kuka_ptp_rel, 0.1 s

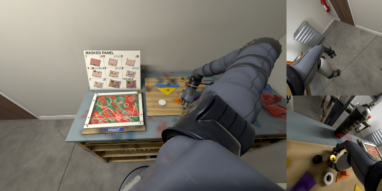R joints 19 101 -75 82 144 -69 -153, 181 -573 899, 0 0 -100, -28 96 0, 27, tips 15 27 124, 24 70 125, 6 68 125, -10 40 65, -21 39 58. L joints 99 70 -84 104 67 -90 64, 542 403 1183, -7 -3 -100, -85 -52 8, 52, tips 15 -13 124, 24 -80 125, 6 -80 125, -10 -40 66, -21 -40 59. Torso joints 790. Base. Head -46 49. Camera 104 -56 1498, 46 -47 -75, -72 -70 0

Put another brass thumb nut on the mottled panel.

R: PTP_REL {A1 0.01, A2 0.03, A3 -0.01, A4 0.06, A5 0.00, A6 0.03, A7 0.02}
R: GRIP(24.3)
R: SET_thumb({thumb_x 0.0, thumb_y 3.2, thumb_z 0.2})
R: SET_index({index_x 0.1, index_y -3.5, index_z 0.2})
R: SET_middle({middle_x 0.1, middle_y -3.3, middle_z 0.7})
L: GRIP(51.5)
